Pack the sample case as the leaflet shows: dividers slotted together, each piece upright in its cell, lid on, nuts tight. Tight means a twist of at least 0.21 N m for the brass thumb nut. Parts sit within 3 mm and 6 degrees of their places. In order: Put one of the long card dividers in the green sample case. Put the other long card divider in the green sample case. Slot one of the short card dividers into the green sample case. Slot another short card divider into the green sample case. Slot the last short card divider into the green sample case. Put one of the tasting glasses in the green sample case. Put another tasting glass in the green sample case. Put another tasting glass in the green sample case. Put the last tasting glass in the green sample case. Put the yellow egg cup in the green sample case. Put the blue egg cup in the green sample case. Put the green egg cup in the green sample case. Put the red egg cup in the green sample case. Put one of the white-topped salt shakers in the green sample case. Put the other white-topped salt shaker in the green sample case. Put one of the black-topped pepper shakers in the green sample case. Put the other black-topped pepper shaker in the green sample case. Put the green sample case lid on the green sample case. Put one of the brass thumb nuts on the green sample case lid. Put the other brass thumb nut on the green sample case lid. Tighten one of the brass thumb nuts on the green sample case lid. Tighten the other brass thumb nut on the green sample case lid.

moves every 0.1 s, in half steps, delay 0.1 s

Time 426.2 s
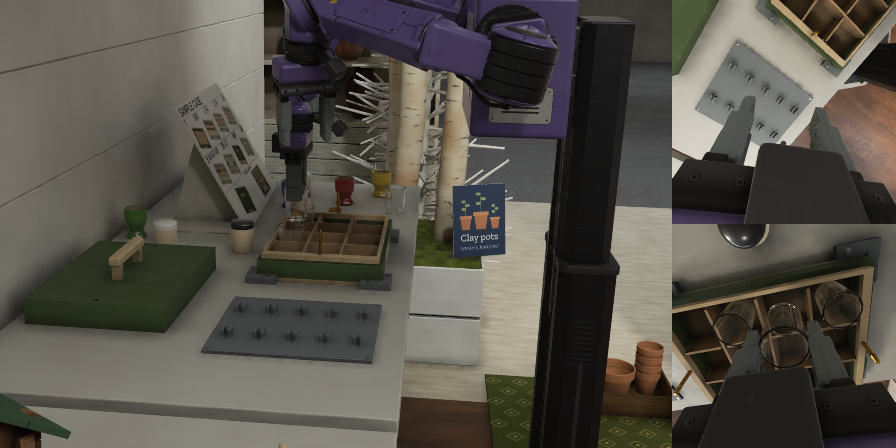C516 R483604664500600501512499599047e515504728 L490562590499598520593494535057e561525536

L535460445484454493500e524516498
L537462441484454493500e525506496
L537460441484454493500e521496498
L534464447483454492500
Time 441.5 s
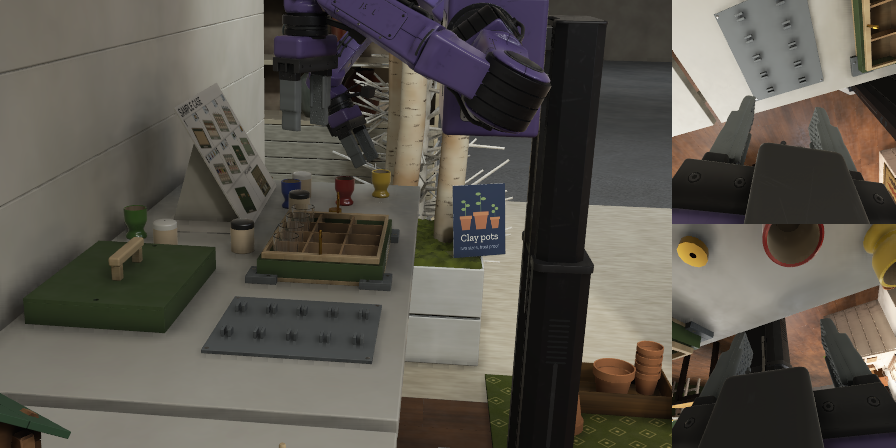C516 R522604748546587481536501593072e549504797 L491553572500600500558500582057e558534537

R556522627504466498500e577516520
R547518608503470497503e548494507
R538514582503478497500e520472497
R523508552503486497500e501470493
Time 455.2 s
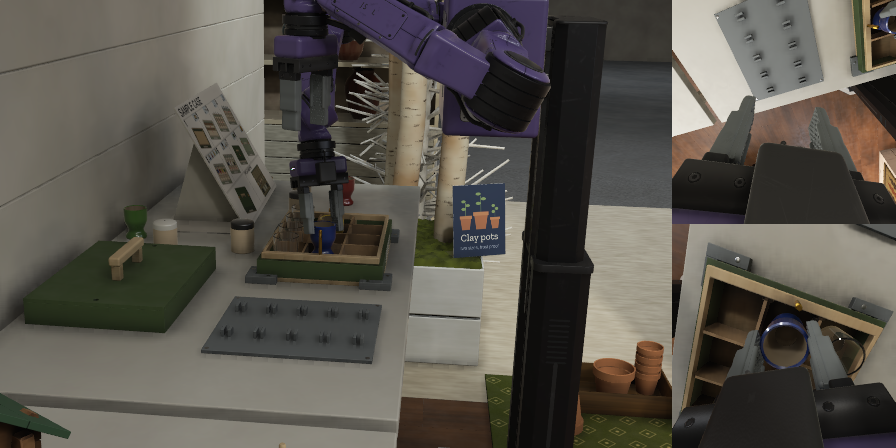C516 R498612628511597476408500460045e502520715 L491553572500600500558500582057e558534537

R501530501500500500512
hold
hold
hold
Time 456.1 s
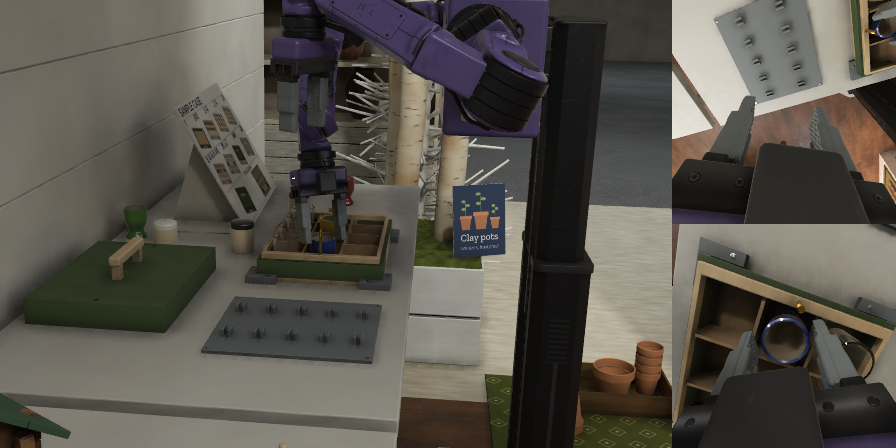C516 R498615628510597476408500460057e502522716 L490554573499600500558500582057e557534537

R509466621506494503500 L421550598512498517500
R511472637506492503500 L414550603512498519500
R513476644509492503500e512448613 L414552603513500521500
R514476645509490503503e520456615 L417552603513500521500
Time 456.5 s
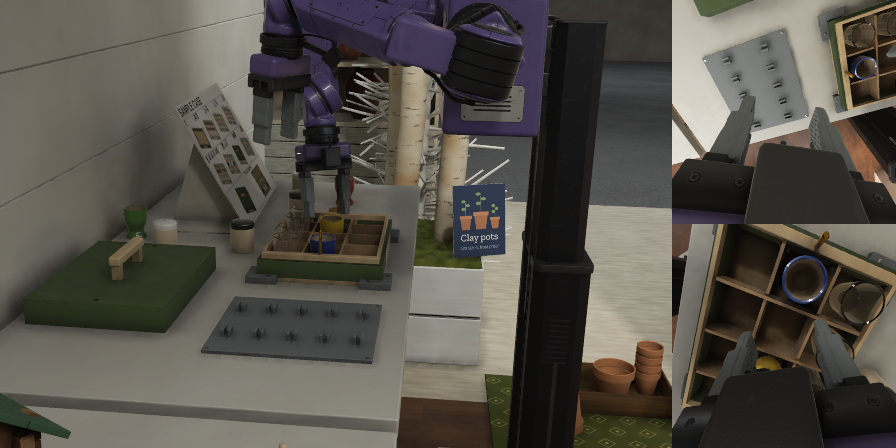C516 R499607646509597479410499457060e501512730 L477562589491599506557500582057e548523537

R514478645509490503500e529462615 L417552603513500521500
R513478644509492503500e537464618 L417550603513500521500
R511482645509492503500e546470615 L415550604515500519500
R513486647510492501503e554478614 L415550604515500519500
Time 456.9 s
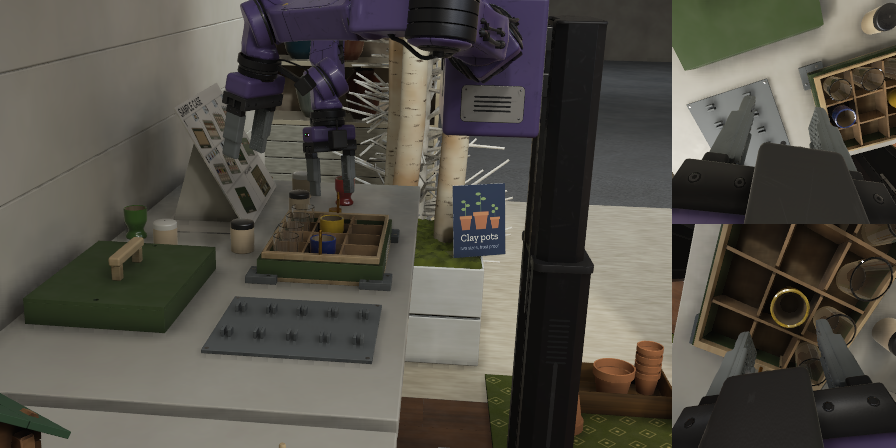C516 R501603667508598483412499452063e505504750 L464570604482598511556501583057e535508543

R513494647509490503500e564486613 L415550604515498519500
R514502645509490503500e571496611 L417550606513498521500
R514512645510492504500e578502607 L417550606513498521500
R514518645510492504504e586514604 L417550606515500519503
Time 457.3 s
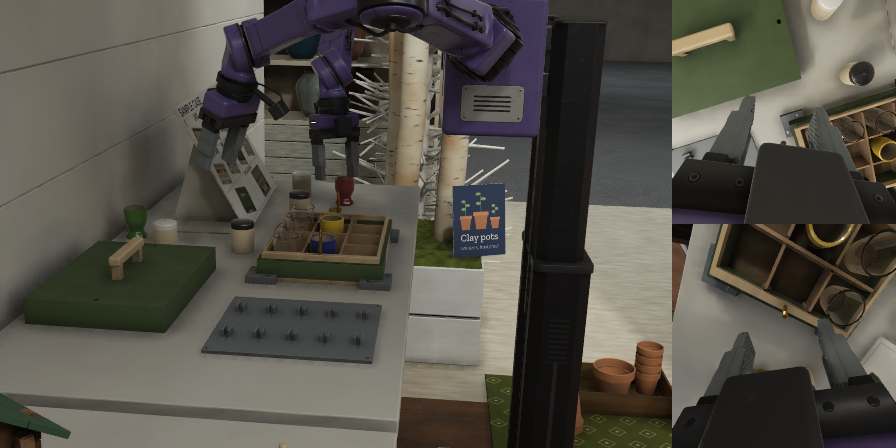C516 R503601695506599488415499447066e516501771 L448580624470594519555501583057e518503555

R511524645510492504500e595522601 L418550604515500519500
R513526644509492503500e605532596 L418550604515500519500
R513528644509492503500e614538589 L418550604513498521500
R513528644510492504503e625548580 L418550604512498519500
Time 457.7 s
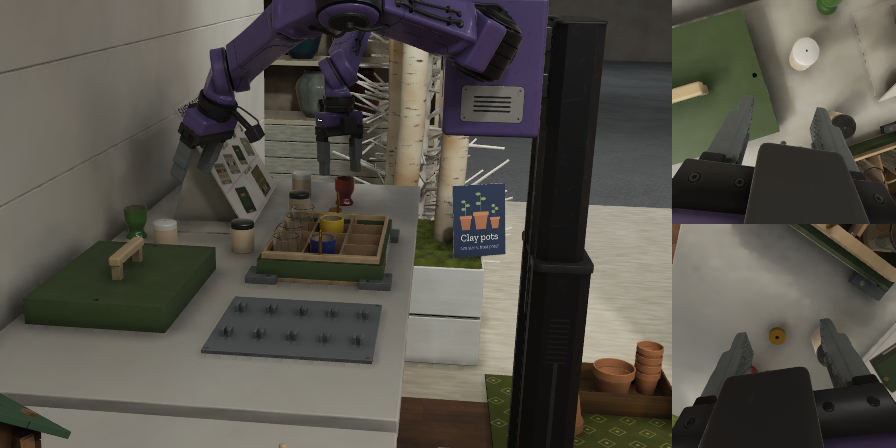C516 R505604720504600493417499444070e532505788 L434588641461588525555501583060e504505569

R513528644509490505500e639562571 L418550604513498518500
R514526640509490505500 L417548603513500518500
R512524619507492504500 L417548603515500519500
R512520592507494501500 L418548601513498521500
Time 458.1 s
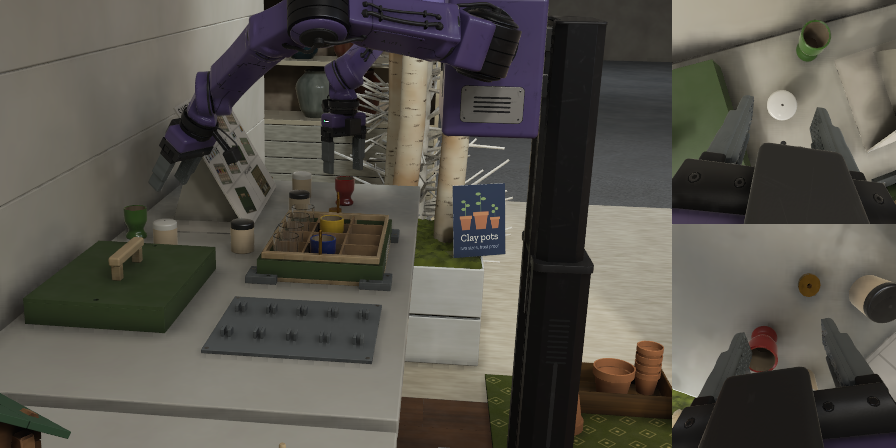C516 R507608744501600497420499439073e556515801 L420597659452582531554501584060e494513585

R509514555 L421548598513498518500
L426544593512498517500e487584601
L440534572509498514500e497574582
L459524549507498510500e502554559
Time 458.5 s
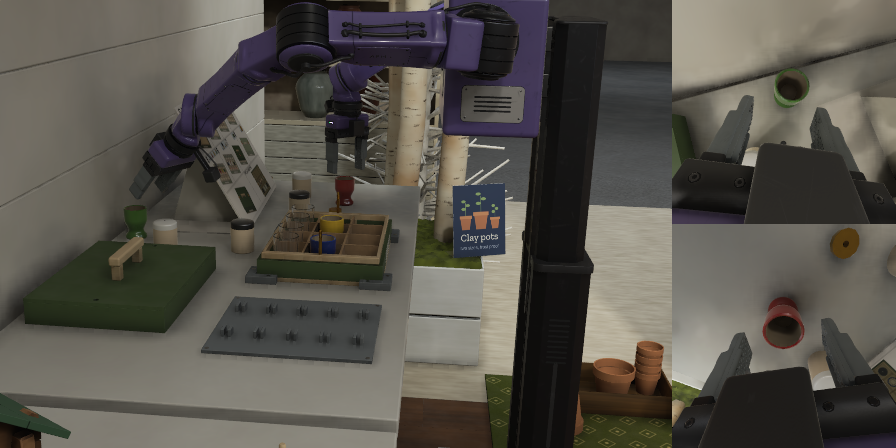C516 R508611755500600499422499437073e569525804 L408604674445576535554500584060e489525603

L477512525
hold
R500498500
hold
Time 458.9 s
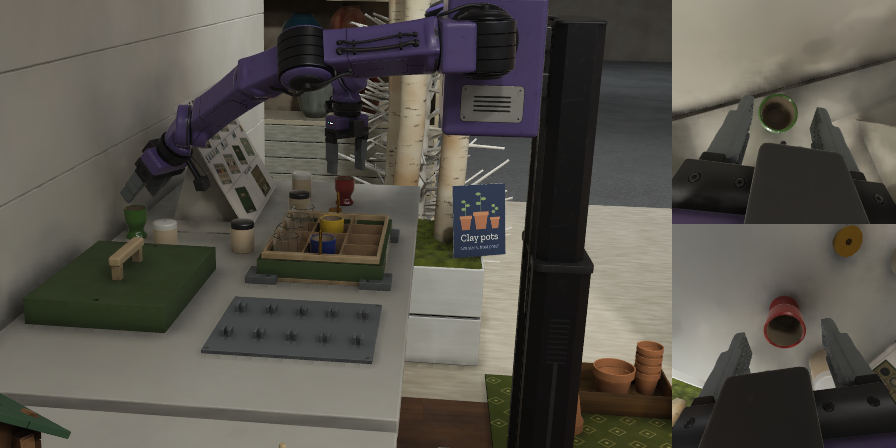C516 R508611756500600500422500437073e569525804 L401608682441571538553500585060e489532611

hold
L492508503500500503500
L483516506
L483528506
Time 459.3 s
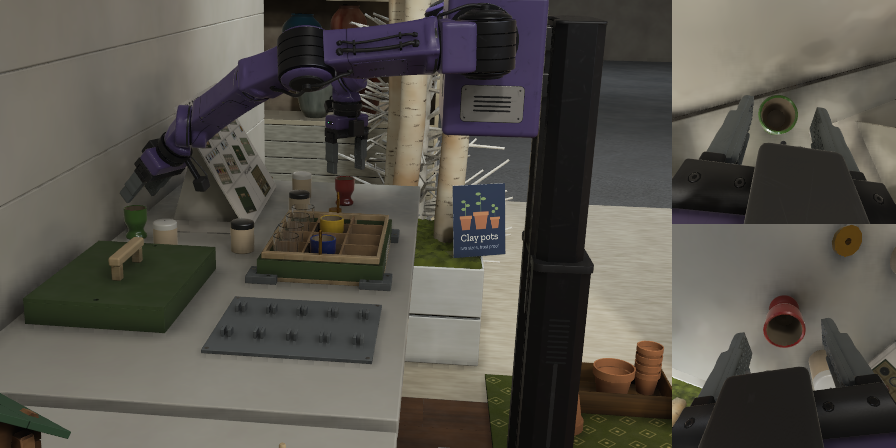C516 R508611756500600500422500437073e569524804 L400609682440571538553500585060e490532612

L487536505
L493542502
L497540500
L499528499
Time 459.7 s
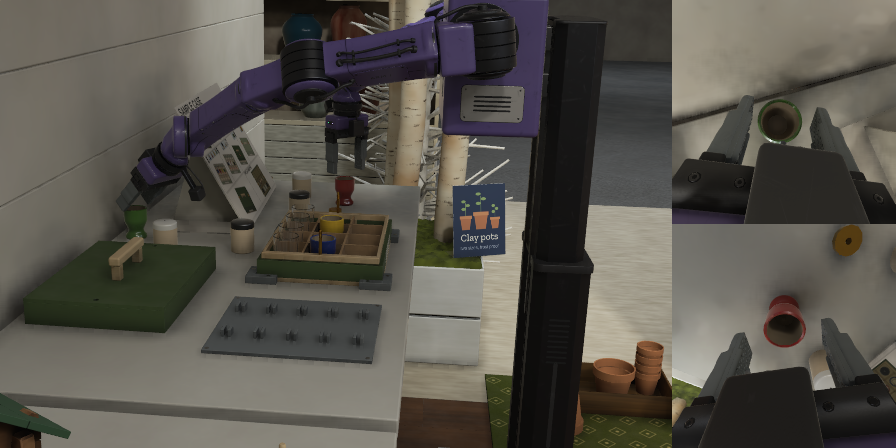C516 R508611756500600500422500437073e569524804 L398614683440571538553500585060e491538616

L500514500
hold
L500502500500500500481
hold
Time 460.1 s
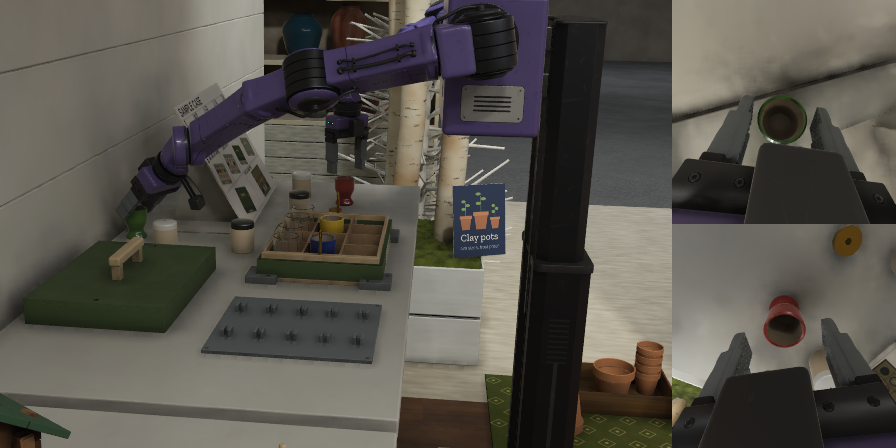C516 R508611756500600500422500437073e569524804 L398618683440570538553500585060e492541618

hold
hold
L501496499
L507472498500502500494
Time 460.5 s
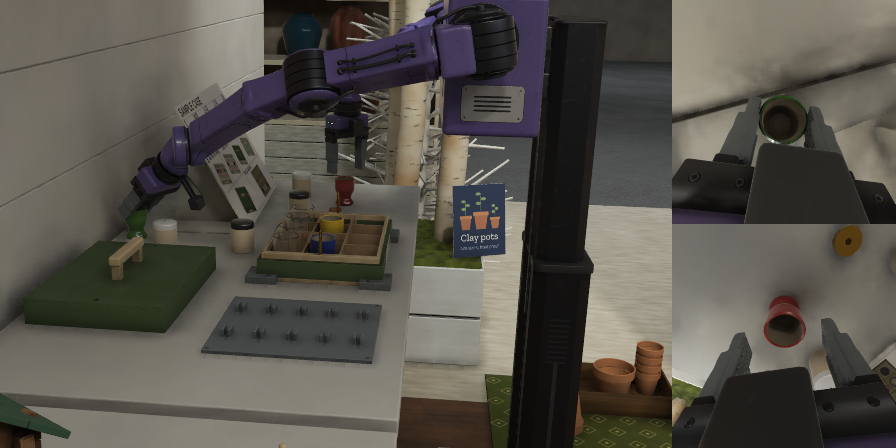C516 R508611756500600500422500437073e569524804 L398618683440570538553500585046e492542618

L517446497500504500500
L549434492500512500500e485416425
L587442486500520500500e490414403
L618452480500528500500e500424384
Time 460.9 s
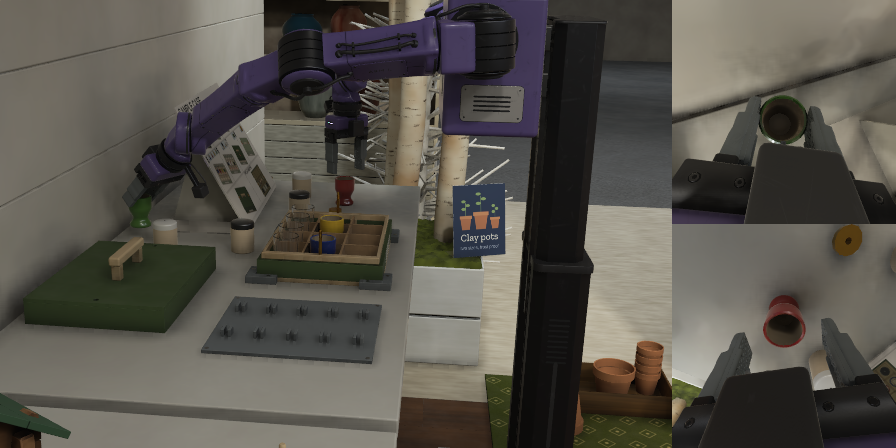C516 R508611756500600500422500437073e569524804 L402610682441570540556501583046e490534613

Re503504500 L632456479501532499500e512440382
L638458479501534499500
L640460481500534497500
L638460482499532499500
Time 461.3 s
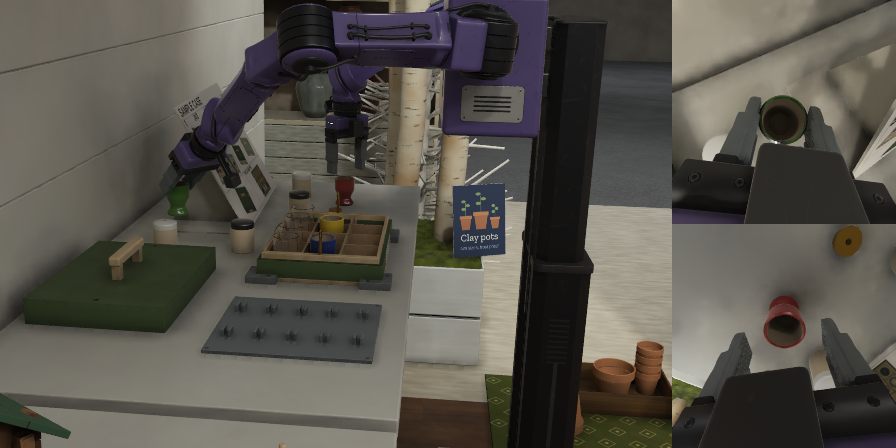C516 R508611756500600500422500437073e569524804 L421603679448570548568501573046e491523593

L640464483499532499500
L641472488500534500500
L643478492501534499500
L644486502501534499500
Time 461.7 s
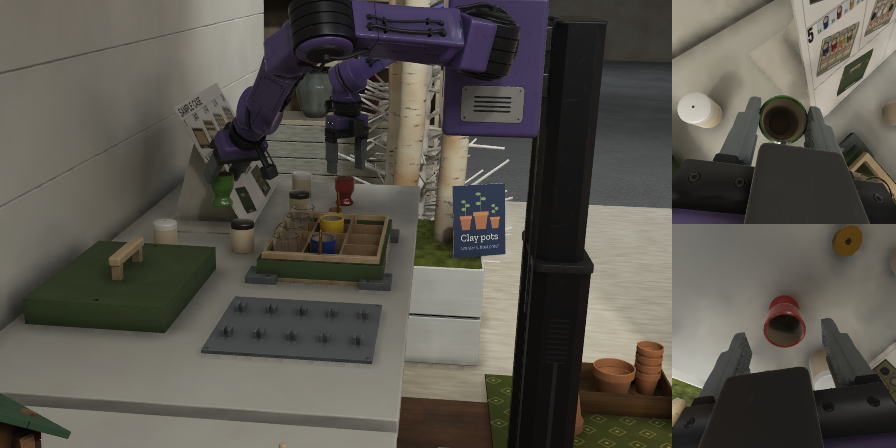C516 R508611756500600500422500437073e569525804 L444597676457570557581501559046e497517578

L645494507501534499500
L645504516500534500500
L645508519500534500500
L645510521499532499500
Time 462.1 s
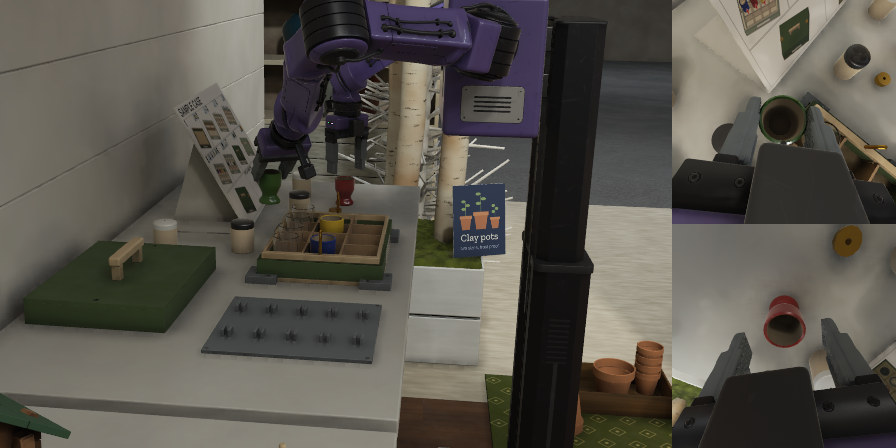C516 R508611756500600500422500437073e569525804 L472596677471570565592501540046e501516569

L642510522499532499500
L631512519500530500500
L612516515500526500500
L577526509500518500500
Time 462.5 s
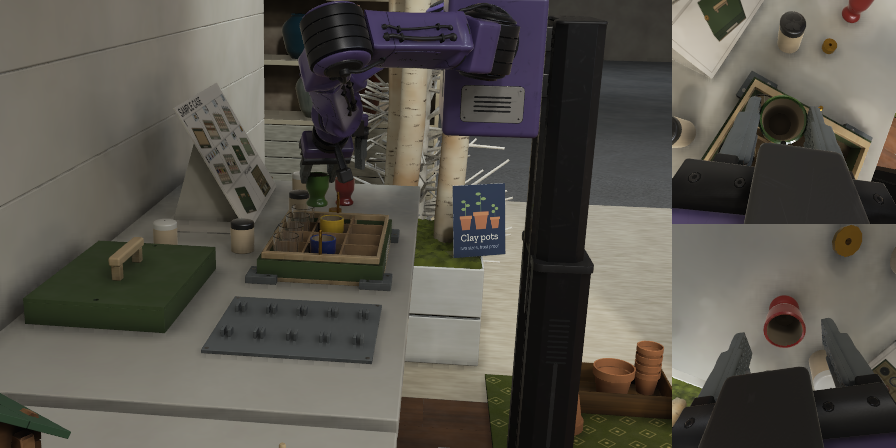C516 R508611756500600500422500437073e569525804 L493598680482571568597501525046e502521568

L544536506
L517530502
L504518501
hold
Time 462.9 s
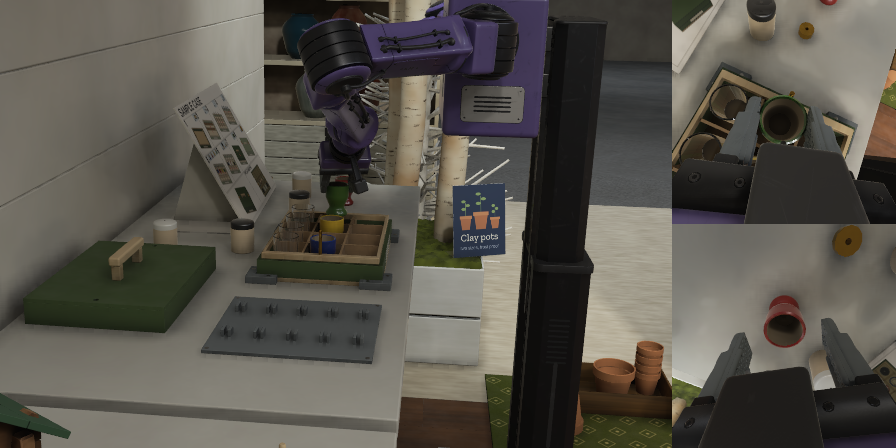C516 R508611756500600500422500437073e569525804 L503603681487571570599501517046e502527568

hold
hold
R500520503
R497540506501500501500
R496554504
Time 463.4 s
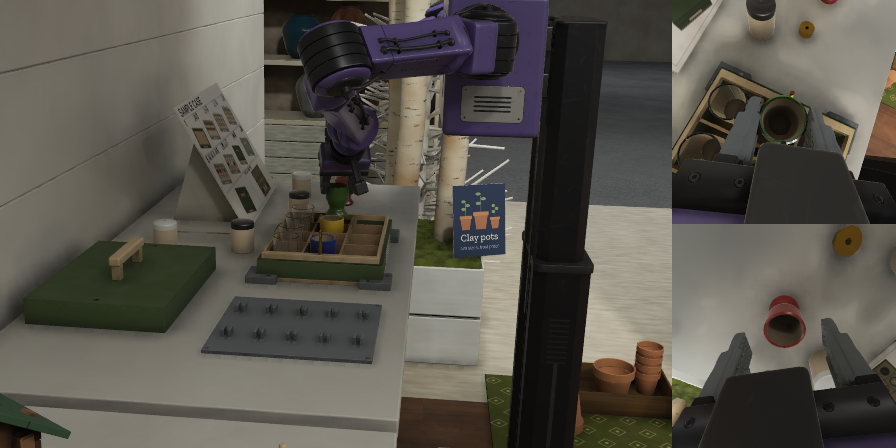C516 R508612756500600500422500437073e569524804 L503603681487571570599501517046e501527568

R497550503
R499534501
R500516500
hold
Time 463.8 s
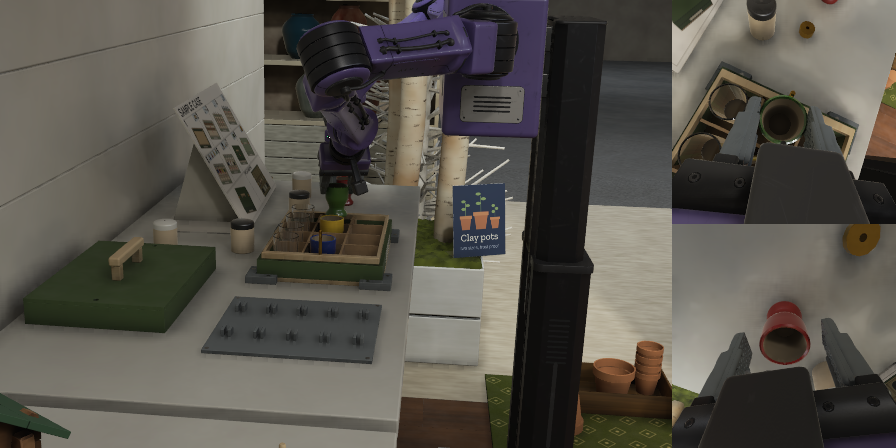C516 R508620757500600501422500437073e561520803 L503603681487571569599501517046e501527568

R500498500500502500468
R500498500
hold
hold
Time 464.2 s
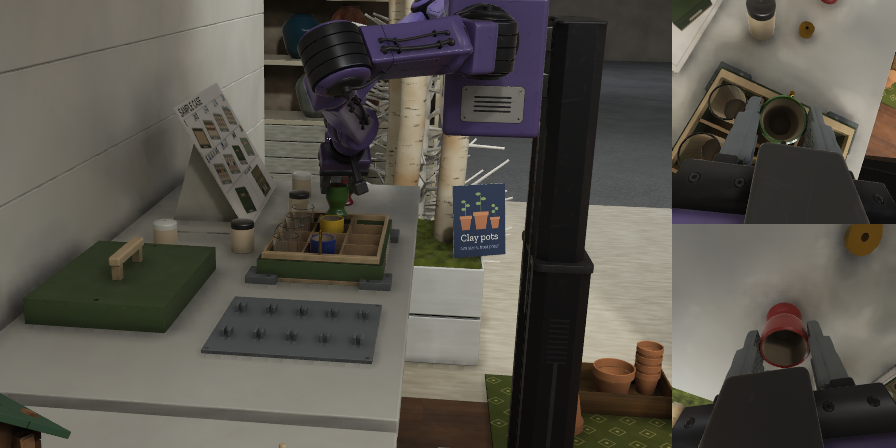C516 R508621757500600500422500438046e560519803 L503603681487571570599501517046e501527568

L500504500
R500500500499500501494 L500524500501500499500
L499548501
L497562500
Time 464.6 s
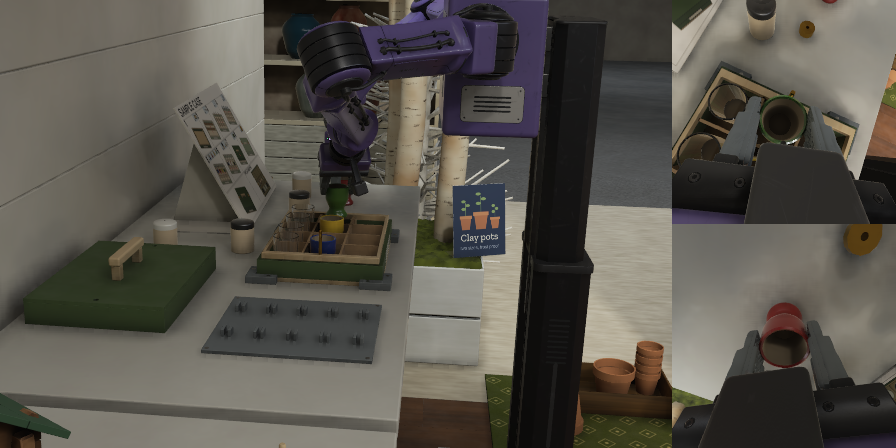C516 R508621757500600500422500438046e560520803 L503604682488571570599501517046e501528568

L500562500
L501546499
R500496497500498500500 L501530499500500500511
R500470492
